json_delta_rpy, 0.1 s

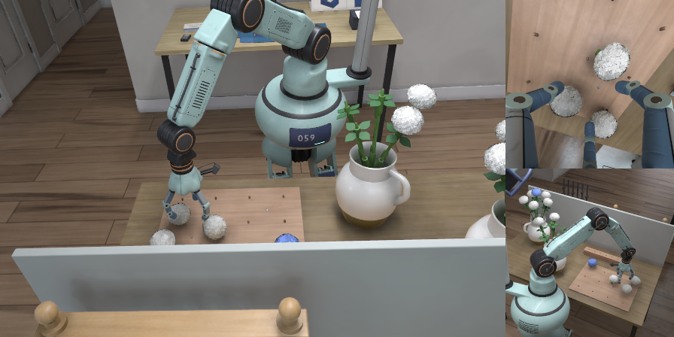R 340 -416 93, 0 0 -100, 97 -25 0, 86, tips 0 -51 146, 44 25 147, -44 26 147. Base. Camera 1233 -304 930, -78 6 -63, 13 99 -6

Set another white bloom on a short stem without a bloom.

{"arm": {"position": {"x": 2.8, "y": 2.6, "z": 1.9}}}
